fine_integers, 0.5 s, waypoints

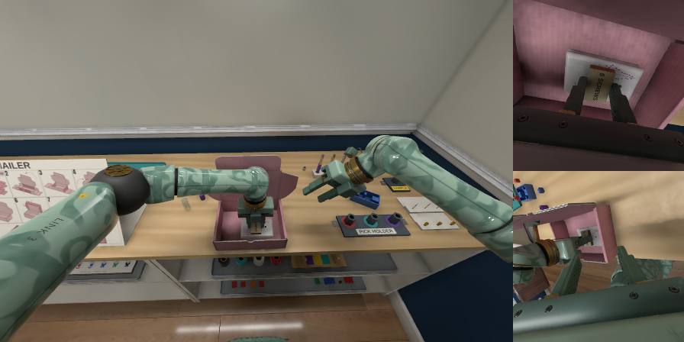R 460 -186 194, 14 56 -82, 0 -83 -56, 55. L 457 -11 42, -4 -1 -100, 0 -100 1, 35. Base. Head -2 43. Camera 144 -3 592, 73 -3 -68, -3 -100 0
46013,-18613,19446,-25363,567,-1826,5451,45698,-1146,4239,31317,-52,-676,3483,0,0,0,-345,7523

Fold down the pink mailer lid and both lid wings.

46026,-18620,19423,-25361,568,-1822,5451,45666,-1097,4150,31348,-45,-662,4778,-2,-4,1,-316,7521
